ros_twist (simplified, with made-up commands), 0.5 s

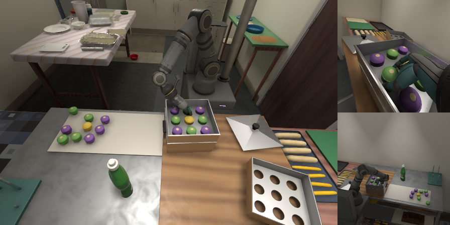R 321 -130 998, -26 42 -87, 85 53 0, 33, tips 14 8 105, 13 69 106, 5 38 54. Base. Camera 864 -237 1554, -69 2 -73, -2 100 4

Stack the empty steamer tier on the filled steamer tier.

twist: {linear: {x: 0.000, y: 0.000, z: 0.014}, angular: {x: 0.00, y: 0.00, z: 0.00}}
gripper: {position: 0.038}
thumb: {thumb_x: -0.002, thumb_y: -0.001, thumb_z: 0.000}
index: {index_x: 0.000, index_y: 0.004, index_z: 0.000}
middle: {middle_x: 0.000, middle_y: 0.000, middle_z: 0.014}
cmd_vel: {linear: {x: 0.000, y: 0.000}, angular: {z: 0.000}}
